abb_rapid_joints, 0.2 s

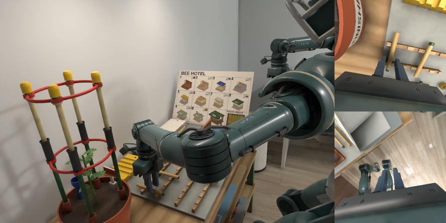R joints 117 63 -103 131 -73 91 65, 328 -228 194, 0 1 -100, 3 -100 -1, 18. L joints 70 92 -82 103 -92 78 31, 355 502 51, 1 0 -100, 34 -94 0, 26. Torso joints 306. Base. Camera -202 807 566, 75 -54 -37, -61 -78 -11
T_ROB_R: MoveAbsJ [117.4,63.2,-102.5,130.7,-72.5,90.9,64.7], vmax, fine, tool0;
T_ROB_R: g_MoveTo 17.5;
T_ROB_L: MoveAbsJ [70.0,91.6,-81.7,102.7,-92.3,78.2,31.4], vmax, fine, tool0;
T_ROB_L: g_MoveTo 25.5;
Set_torso [305.6];
Set_base [0.0,0.0,0.0];

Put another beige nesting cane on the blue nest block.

T_ROB_R: MoveAbsJ [117.4,63.3,-102.5,130.7,-72.5,90.9,64.7], vmax, fine, tool0;
T_ROB_L: MoveAbsJ [68.8,91.2,-82.6,102.3,-92.8,76.1,31.5], vmax, fine, tool0;
